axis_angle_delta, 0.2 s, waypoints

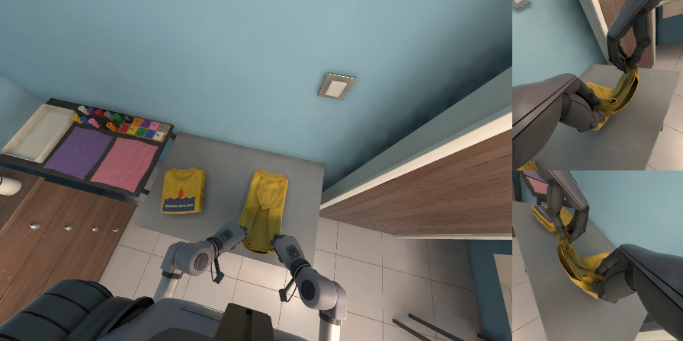R 194 -71 197, -4 16 -99, 81 58 6, 0, tips 17 48 120, 22 61 126, 5 61 126, -11 54 122, -30 54 109. L 191 71 197, -3 -15 -99, -85 52 -5, 0, tips 16 -46 121, 22 -60 126, 5 -58 126, -11 -51 121, -29 -52 110. Base. Camera 214 14 915, 35 9 -93, 25 -97 0

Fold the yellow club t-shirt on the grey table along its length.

right position: 1.5 0.1 0.2; rotation: 0.03 -0.03 -1.00 0.4; thumb: 0.3 2.6 -1.5; index: -0.2 -2.3 -1.0; middle: 0.0 -1.4 -0.6; ring: 0.0 0.0 0.0; little: 0.0 0.0 0.0
left position: 1.5 0.0 0.1; rotation: 0.71 0.22 0.67 0.3; thumb: 0.4 -2.9 -1.7; index: -0.2 2.4 -1.1; middle: 0.0 1.2 -0.6; ring: 0.0 0.0 0.0; little: 0.0 0.0 0.0
base: 0.0 0.0 0.0
